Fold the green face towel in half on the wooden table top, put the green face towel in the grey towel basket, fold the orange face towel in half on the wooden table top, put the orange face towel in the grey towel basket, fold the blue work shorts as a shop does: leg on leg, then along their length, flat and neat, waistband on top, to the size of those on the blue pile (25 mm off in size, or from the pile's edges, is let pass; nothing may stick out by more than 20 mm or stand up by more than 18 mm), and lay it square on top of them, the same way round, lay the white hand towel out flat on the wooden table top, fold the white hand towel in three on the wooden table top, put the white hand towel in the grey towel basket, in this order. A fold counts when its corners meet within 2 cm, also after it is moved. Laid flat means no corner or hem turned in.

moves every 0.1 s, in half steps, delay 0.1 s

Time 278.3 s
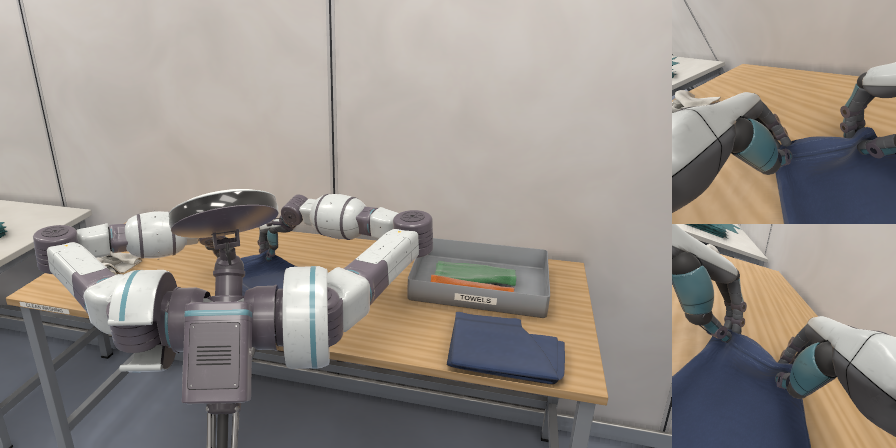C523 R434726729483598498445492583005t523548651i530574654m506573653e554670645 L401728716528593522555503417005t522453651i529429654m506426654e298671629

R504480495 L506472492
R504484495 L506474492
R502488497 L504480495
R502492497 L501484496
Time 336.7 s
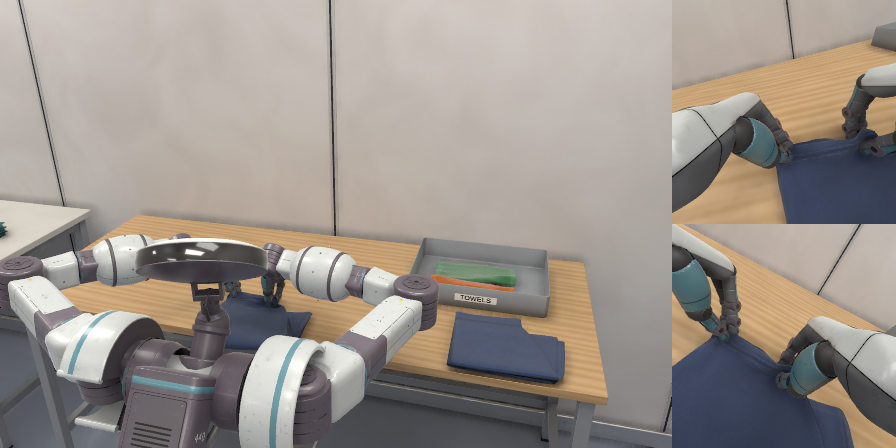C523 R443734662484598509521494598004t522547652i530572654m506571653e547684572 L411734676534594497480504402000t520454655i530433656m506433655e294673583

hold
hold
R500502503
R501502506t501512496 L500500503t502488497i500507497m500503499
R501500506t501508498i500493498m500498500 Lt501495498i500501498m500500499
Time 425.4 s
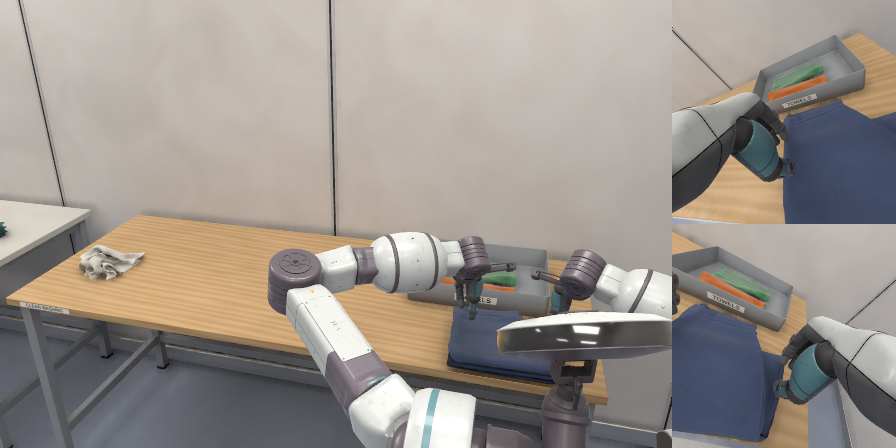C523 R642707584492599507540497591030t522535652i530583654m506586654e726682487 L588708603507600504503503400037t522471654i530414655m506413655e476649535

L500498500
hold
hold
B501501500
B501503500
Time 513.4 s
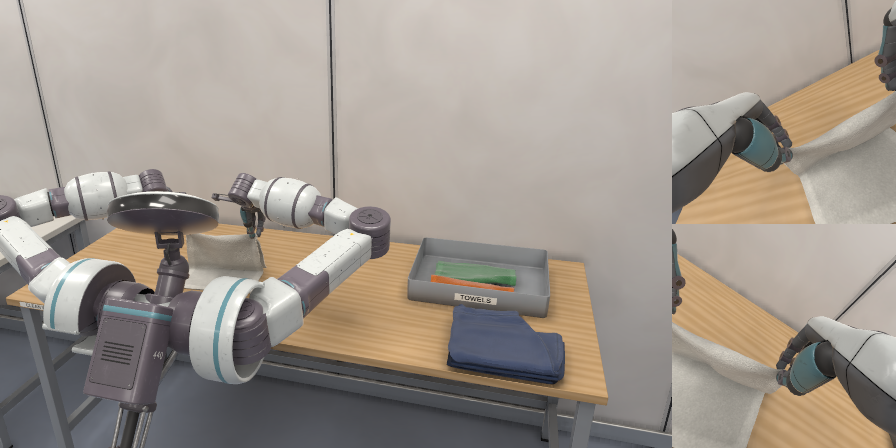C523 R424697716495599511520490598000t523552651i531572654m505568653e521659624 L367699726509599508481510402000t523451652i530431655m506434653e255652637

R503486517497500500500 L503486517
R501488516 L504488515497500500500
R503492512497500500500 L502490511
R501494508 L501494508
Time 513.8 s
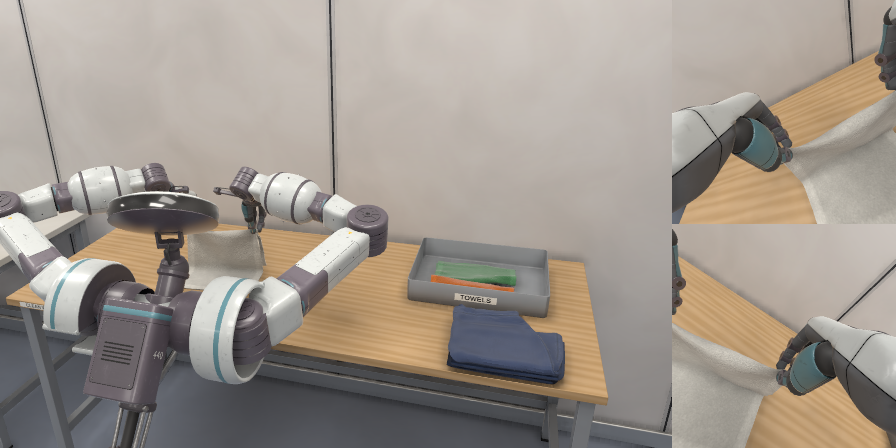C523 R425695720495599509519492598000t523552651i531572654m505568653e519658625 L367696729508599506481507402000t523451652i530432655m506434653e258649639

hold
hold
hold
R502500501
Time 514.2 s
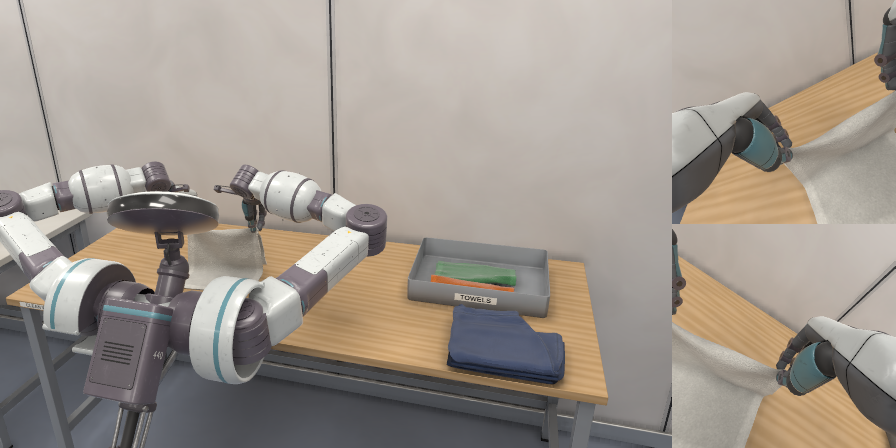C523 R425694720495600508519493598000t523552651i531572654m505568653e519658625 L367696730508599506481507402000t523451652i530432655m506434653e259649640

hold
hold
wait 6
R500498503503500500500 L501498506
R502498507 L501498508503500500500
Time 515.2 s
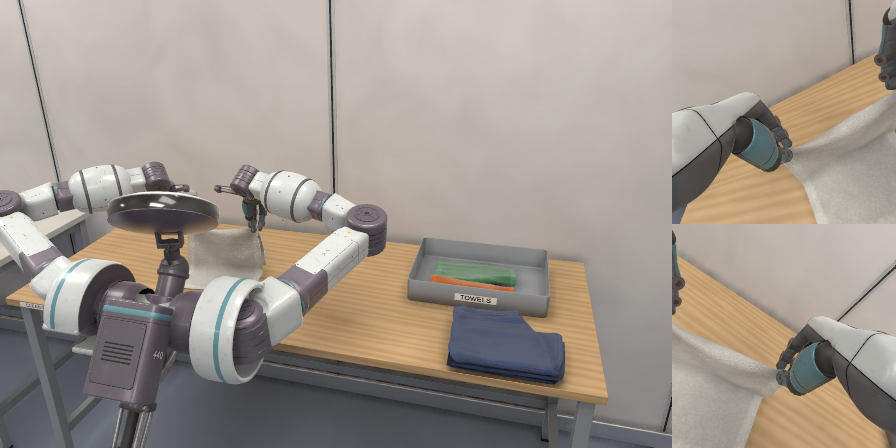C523 R425694720495600508519493598000t523552651i531572654m505568653e519658625 L367696730508599506481508402000t523451652i530432655m506434653e259649640

R503498512506500499500 L503498512506500499500e500506503
R503500517508500499500 L504498515508500499500e500508503
R501500518510500497500 L504498518508500499500e500506503
R504498518510500497500 L504498518510500497500e500506503
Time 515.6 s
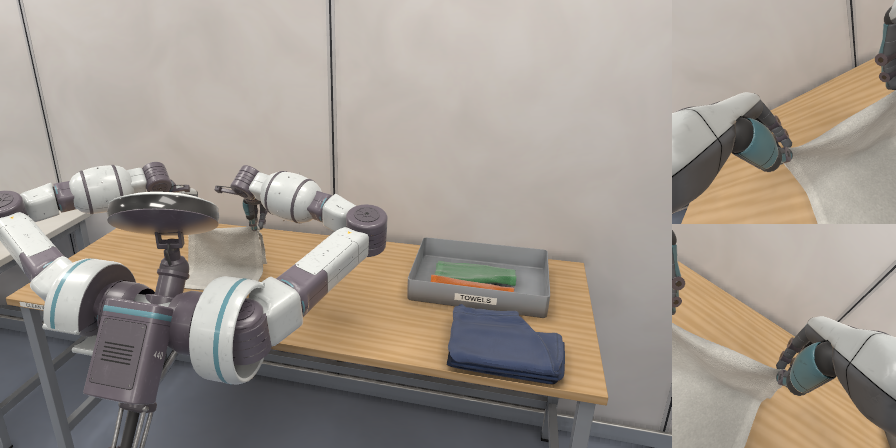C523 R425694723495599512519489597000t523552651i531572654m505568653e519659625 L368695733509599509481511402000t523451652i530431655m506434653e259650640

R504496518508500499500 L504498518510500497500
R504498518508500499500 L501500518510500497500
R504502518508500499500 L504500518508500499500
R503502520511500498500 L503502520508500499500
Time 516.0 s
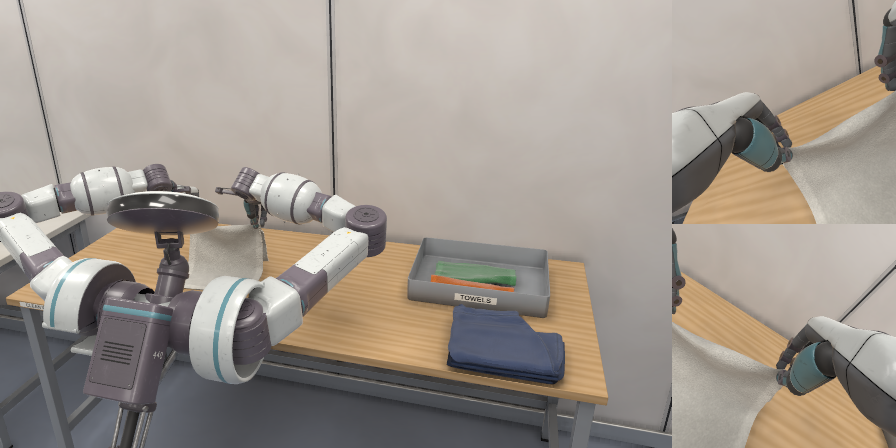C523 R426693727497598518519483597000t523552651i531572654m505568653e519659626 L368695737510598516481518403000t523451652i530431655m506434653e259651641

R504500518511500498500 L504500518510500497500
R503500517510500497500e501496498 L503500517510500497500
R503498517508500499500 L503498517511500498500
R501500518511500498500 L504500518511500498500
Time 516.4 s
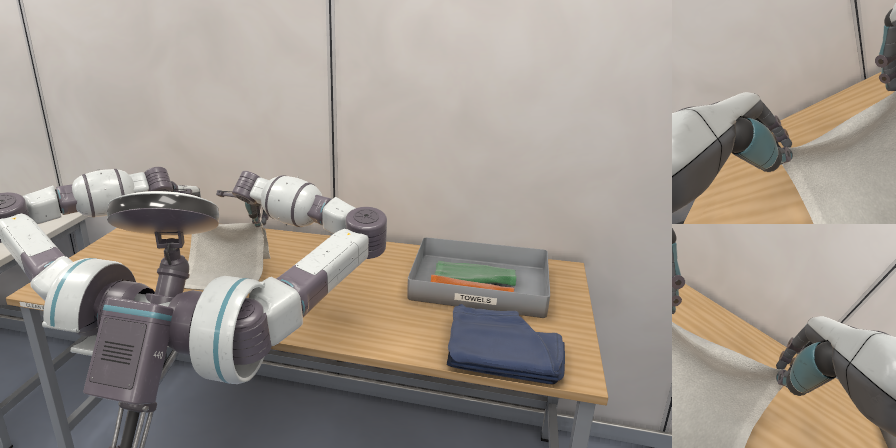C523 R427694731498597525519476595000t523552651i531572654m505568653e519660626 L369695741512597522481524405000t523451652i530431655m506434653e259651641

R504502518511500498500 L504502518511500498500
R504504518511500498500 L503502520511500498500
R504502518511500498500 L501502518511500498500
R503502517511498498500 L503504517511500498500
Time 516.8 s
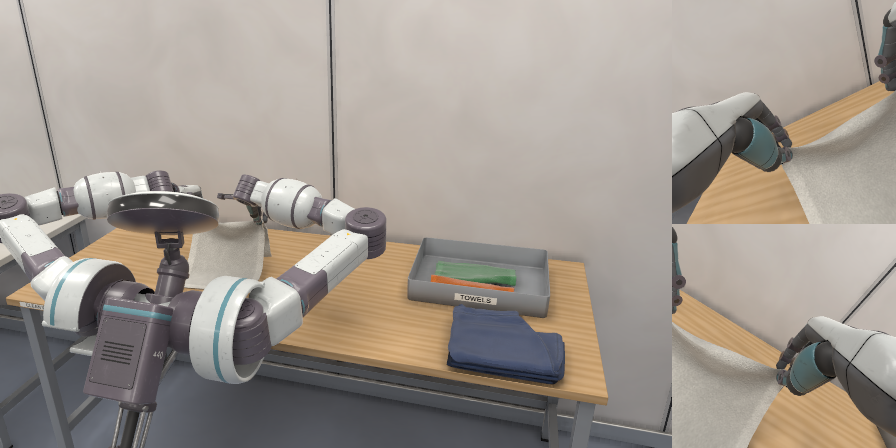C523 R428694735499595531519470593000t523552651i531572654m505568653e519661626 L370695744513595528481530407000t523451652i530431655m506434653e260652642

R504502518511500498500 L504504518512500497500
R504506518511500498500 L504504518512500497500
R503506517511500498500 L503504517510500497500
R502504514510500497500 L502504514508500499500
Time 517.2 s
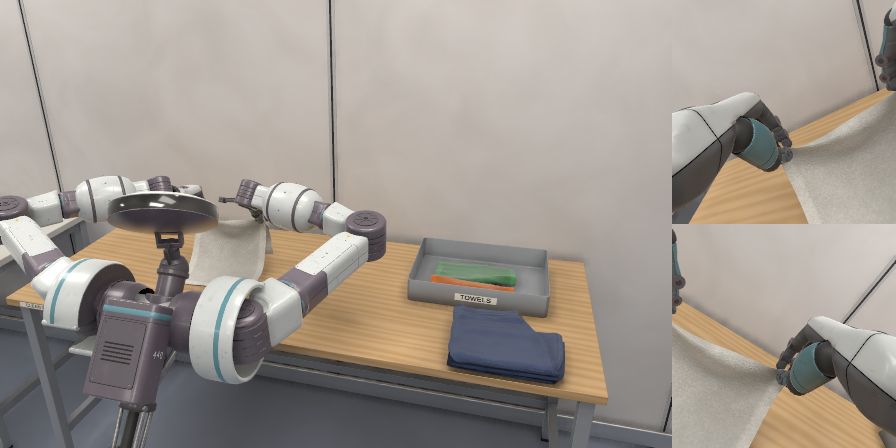C523 R429694739500592539518461591000t523552651i531572654m505568653e519663626 L371696749514592537482539410000t523451652i530431655m506434653e260654643

R503502510507500498500 L503502510
R502502507506500499500 L501502506506500499500
L500500503
hold
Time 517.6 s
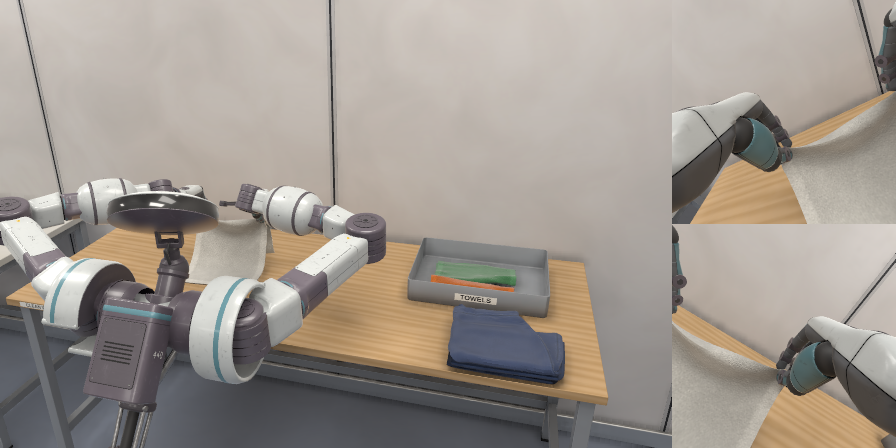C523 R429695742502590544517457588000t523552651i531572654m505568653e519665627 L371696752515590541482543412000t523451652i530431655m506434653e260655643

hold
L500500500
hold
hold
